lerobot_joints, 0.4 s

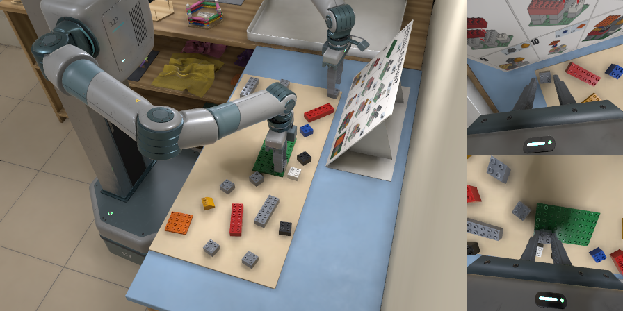R joints 91 23 -105 87 -89 75 -122, 654 -95 30, 0 0 -100, -11 99 0, 30. L joints 87 38 -95 81 88 -83 40, 697 270 50, 0 0 -100, -6 -100 0, 46. Torso joints 643. Camera 1011 -941 1142, -34 56 -76, 90 43 -8
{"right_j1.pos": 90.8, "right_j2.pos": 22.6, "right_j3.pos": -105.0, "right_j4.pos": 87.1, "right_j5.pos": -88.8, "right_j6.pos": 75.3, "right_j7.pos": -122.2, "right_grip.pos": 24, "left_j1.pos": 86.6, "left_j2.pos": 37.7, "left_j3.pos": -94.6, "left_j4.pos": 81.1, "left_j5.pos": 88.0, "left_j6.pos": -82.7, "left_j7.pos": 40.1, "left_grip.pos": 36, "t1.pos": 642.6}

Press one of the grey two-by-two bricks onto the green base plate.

{"right_j1.pos": 90.9, "right_j2.pos": 22.6, "right_j3.pos": -104.9, "right_j4.pos": 87.3, "right_j5.pos": -88.8, "right_j6.pos": 75.4, "right_j7.pos": -122.0, "right_grip.pos": 32, "left_j1.pos": 86.7, "left_j2.pos": 37.8, "left_j3.pos": -94.6, "left_j4.pos": 81.3, "left_j5.pos": 88.1, "left_j6.pos": -82.8, "left_j7.pos": 40.2, "left_grip.pos": 36, "t1.pos": 642.4}
